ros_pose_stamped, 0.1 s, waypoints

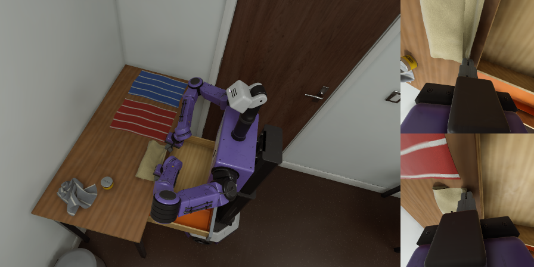R 390 -51 145, 38 0 -92, -92 0 -38, 2. L 389 151 145, 38 0 -93, -93 0 -38, 2. Base. Camera 215 655 1365, 1 -58 -82, -97 -21 14
right_pose: {position: {x: 0.3901, y: -0.0512, z: 0.1448}, orientation: {x: -0.693, y: 0.695, z: -0.137, w: 0.138}}
right_gripper: {position: 0.0022}
left_pose: {position: {x: 0.3887, y: 0.1509, z: 0.1447}, orientation: {x: -0.692, y: 0.695, z: -0.137, w: 0.135}}
left_gripper: {position: 0.0020}
base: {forward: 0.0000, left: 0.0000, turn_left: 0.000}

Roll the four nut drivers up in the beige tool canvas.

right_pose: {position: {x: 0.3950, y: -0.0515, z: 0.1396}, orientation: {x: -0.692, y: 0.695, z: -0.138, w: 0.141}}
right_gripper: {position: 0.0000}
left_pose: {position: {x: 0.3937, y: 0.1508, z: 0.1395}, orientation: {x: -0.692, y: 0.694, z: -0.142, w: 0.138}}
left_gripper: {position: 0.0006}
base: {forward: -0.0002, left: 0.0000, turn_left: 0.001}
